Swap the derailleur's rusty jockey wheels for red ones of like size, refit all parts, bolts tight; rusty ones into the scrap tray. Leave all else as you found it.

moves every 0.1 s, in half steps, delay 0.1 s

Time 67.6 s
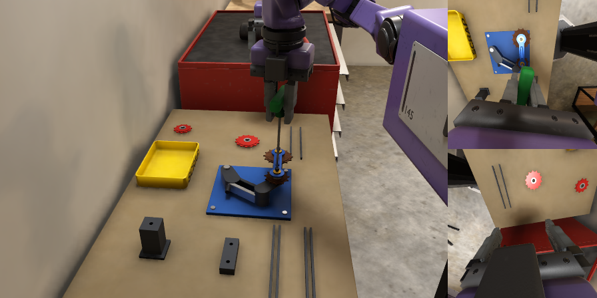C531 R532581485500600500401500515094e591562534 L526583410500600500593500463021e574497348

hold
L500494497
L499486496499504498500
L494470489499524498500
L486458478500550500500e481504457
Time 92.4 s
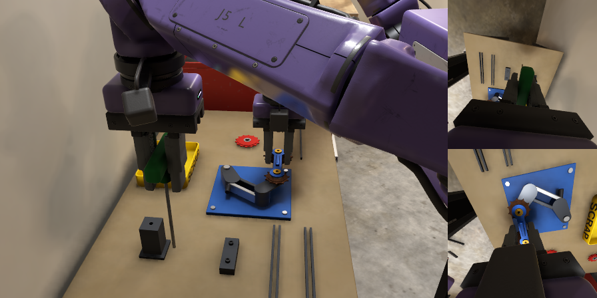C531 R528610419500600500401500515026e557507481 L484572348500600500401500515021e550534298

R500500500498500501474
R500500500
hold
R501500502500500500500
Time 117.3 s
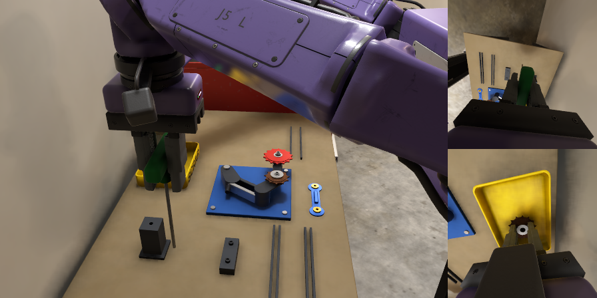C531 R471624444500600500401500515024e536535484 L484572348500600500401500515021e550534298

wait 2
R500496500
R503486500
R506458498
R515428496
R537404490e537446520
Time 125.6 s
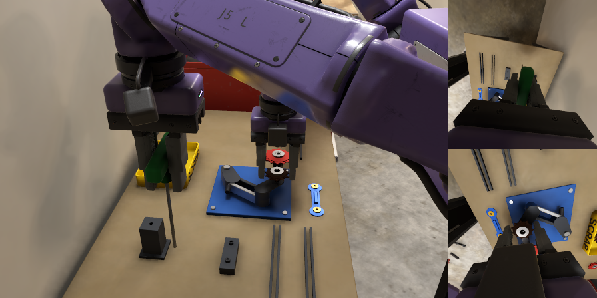C531 R526612409501600500401501515047e551509474 L485572348500600500401500515021e550534298

R493492500
hold
R494492502
R496494501
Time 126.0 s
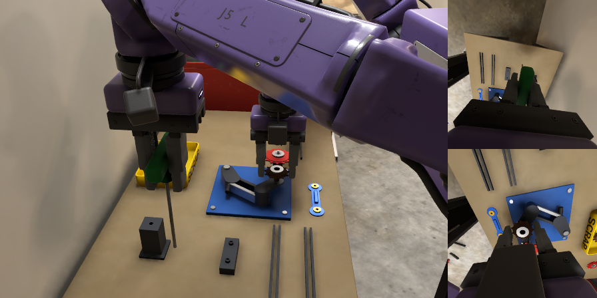C531 R526611409500600500401500515047e552509474 L485572348500600500401500515021e550534298

hold
R493494500
R491496502
R482492503
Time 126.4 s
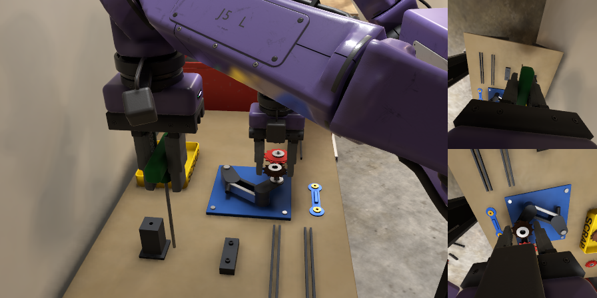C531 R525611410500600500401500515047e552509474 L484572348500600500401500515021e550534298

R471488504
R454482509e488514511
R443480510e487516512
R443480510e486516511
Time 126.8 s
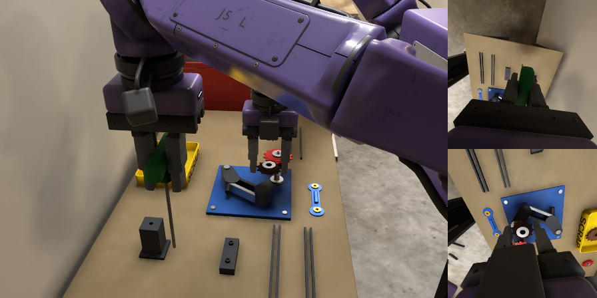C531 R521609410500600500401500515047e552510475 L484572348500600500401500515021e550534298

R452484509
R468488507
hold
hold
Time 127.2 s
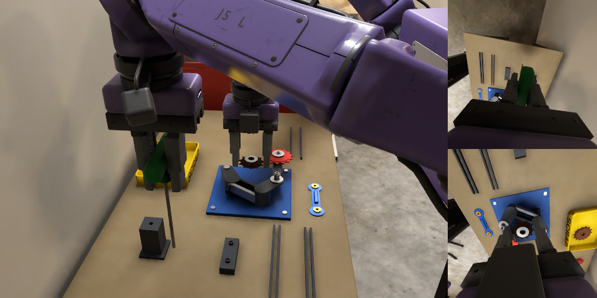C531 R514606411500600500401500515047e550512476 L484572348500600500401500515021e550534298

hold
hold
R473504510
R444510522
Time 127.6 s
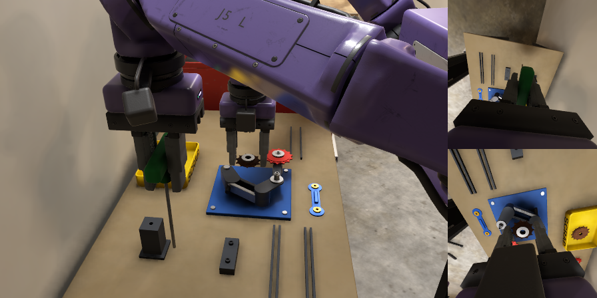C531 R513606412500600500401500515047e549512476 L484572348500600500401500515021e550534298

R407518539
R381524551
R367528559e454560509
R359528562501498502500e451566504
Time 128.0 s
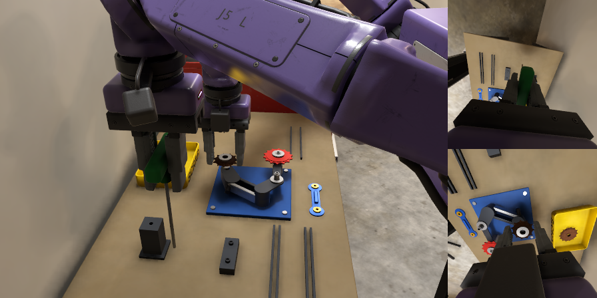C531 R499608417500600500401501515047e546516477 L484572348500600500401500515021e550534298

R358528563e452570499
R361528561e453572490
R384530551
R413532540
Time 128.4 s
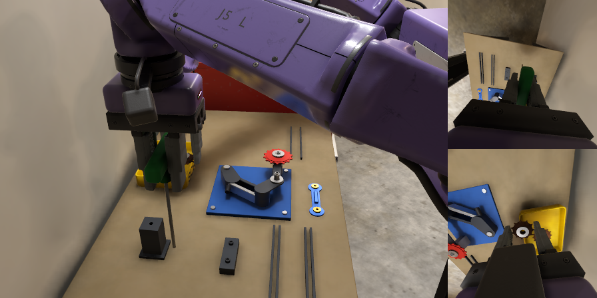C531 R478613426501600500401501514047e538526477 L484572348500600500401500515021e550534298

R448524524
hold
hold
hold
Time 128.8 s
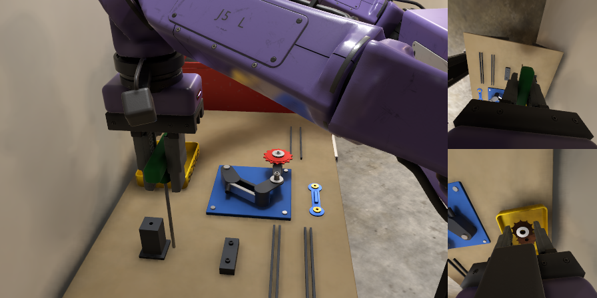C531 R469616430500600500401500514047e534533475 L484572348500600500401500515021e550534298

hold
hold
R500518500
R500536500
R500552500
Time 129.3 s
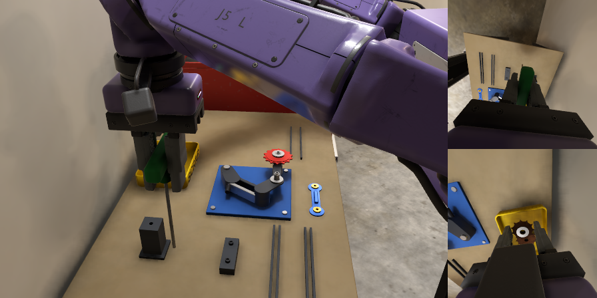C531 R469617430500600500401500514047e534534475 L484572348500600500401500515021e550534298

R500556500
R500542500
R500526500500500500510
R500510500500500500508
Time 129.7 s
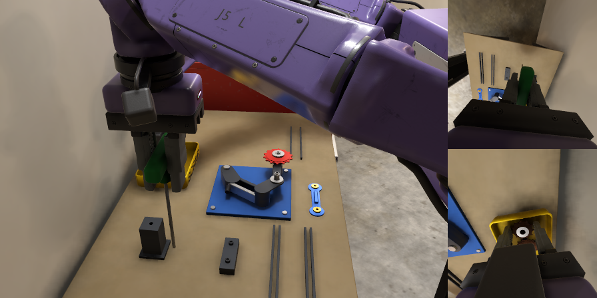C531 R469625430500600500401500514050e532537474 L484572348500600500401500515021e550534298

hold
hold
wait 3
R500490500
R500476500500502500500
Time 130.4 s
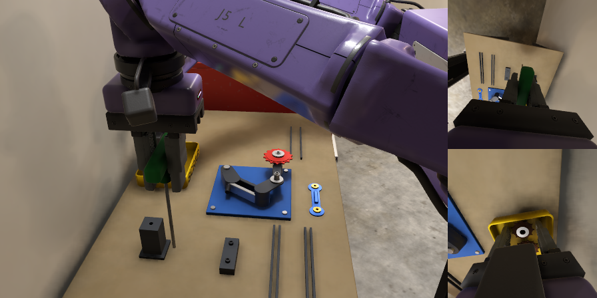C531 R469626430500600500401500514055e532538474 L484572348500600500401500515021e550534298

R501448504500510500500
R502422513500520500500
R503406538500536500500e529452529
R507404567500550500509
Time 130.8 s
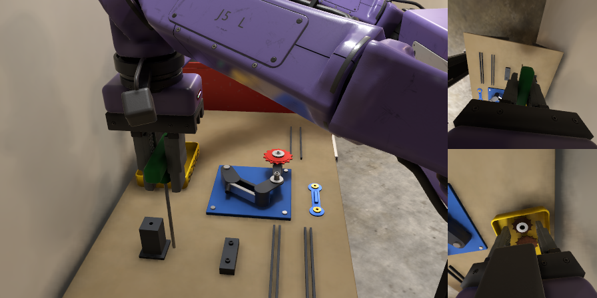C531 R469620430500600500402500518055e533534475 L484572348500600500401500515021e550534298

R509432600500560500500
R510466624500564500500
R512502638499564498500
R513524642499564498500
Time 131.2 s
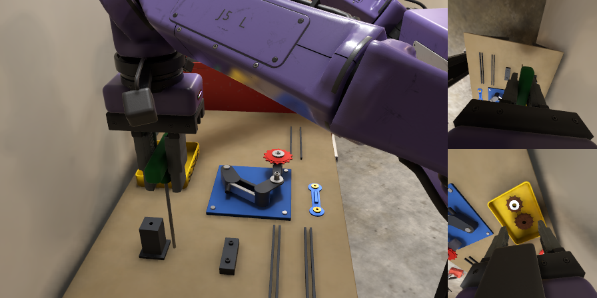C531 R470608443499600500410499544064e539527482 L484572348500600500401500515021e550534298

R513536642499564498500e530504567
R512540643502566499500e529508563
R513540642502566499500
R512542638502564499500
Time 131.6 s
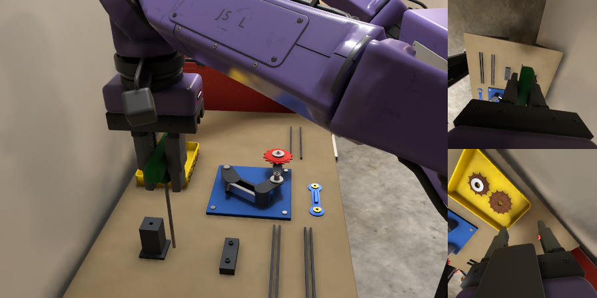C531 R471612464500600499430500572064e544526493 L484572348500600500401500515021e550534298

R510540614500558500500
R508538584500548500500
R504528549500532500500
hold
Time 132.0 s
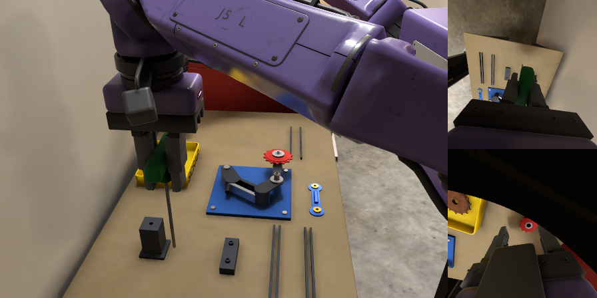C531 R473619483500600499456501590064e547528499 L484572348500600500401500515021e550534298

R502506509
hold
hold
hold
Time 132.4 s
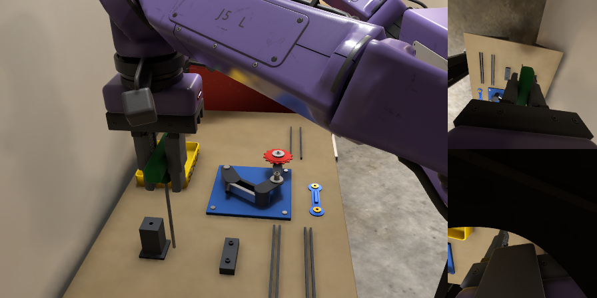C531 R473621486500600499463501593064e547529500 L484572348500600500401500515021e550534298

R502510499
R503522498
R503532498
R502536499
R500528500
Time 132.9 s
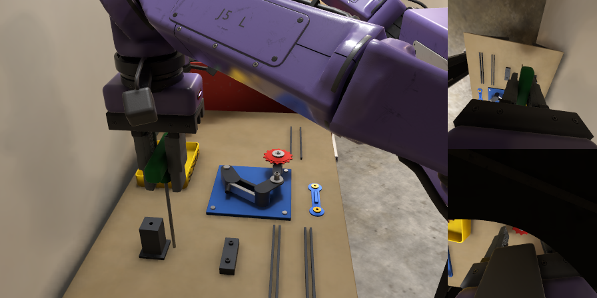C531 R474624486500600499463501593064e547530500 L484572348500600500401500515021e550534298

R500518500501500502500
R500510500
hold
hold
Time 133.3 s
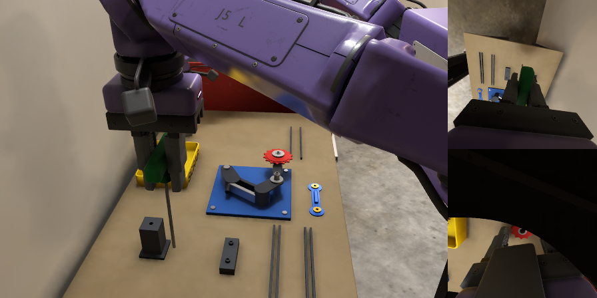C531 R473627486500600500463500593064e546531499 L484572348500600500401500515021e550534298

R500500500500500500460
R500500500500500500460
R500500500500500500460
R500500500500500500490
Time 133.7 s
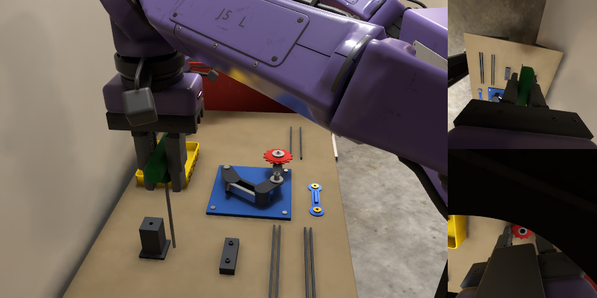C531 R473627486500600500463500593047e546531499 L484572348500600500401500515021e550534298

R500500500500500500490
R500500500500500500490
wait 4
R500496500
R502488499
R507472492500494500500e512490506
R515456479500486500500e520478507
R533450451500476500500e528468507
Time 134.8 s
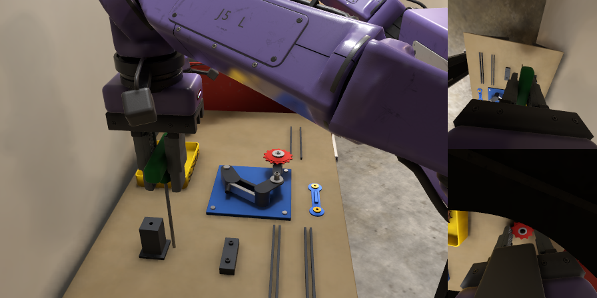C531 R474625485500600500462500592047e546530500 L484572348500600500401500515021e550534298

R553454421500466500500
R571462398500460500500
R580470386500458500500
R582472382499458498500
